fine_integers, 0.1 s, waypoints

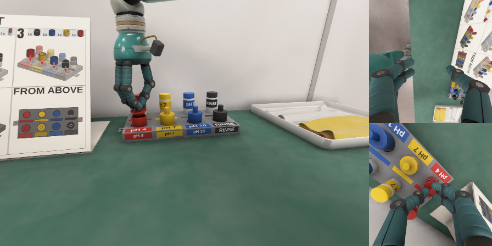R 619 1 901, 0 -1 -100, -71 71 0, 3, tips 0 -10 145, 12 10 146, -12 10 146. L 369 248 1152, 0 1 -100, 100 -1 0, 64, tips 0 41 145, 12 -40 147, -12 -40 147. Base. Head -12 20. Camera 193 -19 998, 92 -20 -34, -21 -98 0
61910,132,90062,12025,-28943,102,260,0,-976,14521,1151,1003,14646,-1152,985,14628,36928,24844,115200,-22316,-22055,-83,6407,0,4107,14538,1152,-4008,14666,-1151,-4012,14670,0,0,0,-2101,3502

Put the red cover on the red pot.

61911,200,89952,12038,-28893,-31,74,0,-409,14300,1151,474,14420,-1151,515,14410,36930,24814,115221,-22388,-22036,-109,6487,0,4135,14540,1152,-4053,14691,-1151,-4058,14695,4,34,-2,-2065,3502
